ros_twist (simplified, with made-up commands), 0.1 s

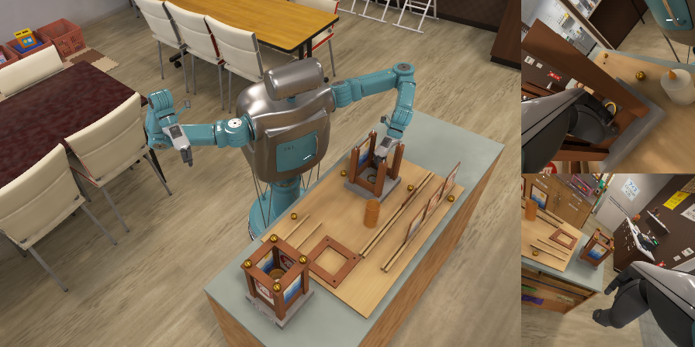R 239 -469 1155, 0 0 -100, 100 0 0, 20, tips 15 22 124, 15 71 126, 7 43 74. L 393 272 879, 10 4 -99, -32 95 1, 0, tips 15 -40 125, 21 -55 125, 4 -54 125. Base. Camera 1279 -565 2101, -65 22 -73, 42 90 -10

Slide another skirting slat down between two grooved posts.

right_twist: {linear: {x: 0.000, y: 0.000, z: 0.000}, angular: {x: 0.00, y: 0.00, z: 0.00}}
right_gripper: {position: 0.021}
right_thumb: {thumb_x: 0.000, thumb_y: 0.000, thumb_z: 0.000}
right_index: {index_x: 0.000, index_y: 0.000, index_z: 0.000}
right_middle: {middle_x: 0.000, middle_y: 0.000, middle_z: 0.000}
left_twist: {linear: {x: 0.000, y: 0.000, z: 0.000}, angular: {x: 0.00, y: 0.00, z: 0.00}}
left_gripper: {position: 0.000}
left_thumb: {thumb_x: -0.003, thumb_y: 0.111, thumb_z: 0.039}
left_index: {index_x: 0.003, index_y: -0.064, index_z: 0.025}
left_middle: {middle_x: -0.004, middle_y: -0.044, middle_z: 0.023}
cmd_vel: {linear: {x: 0.000, y: 0.000}, angular: {z: 0.00}}
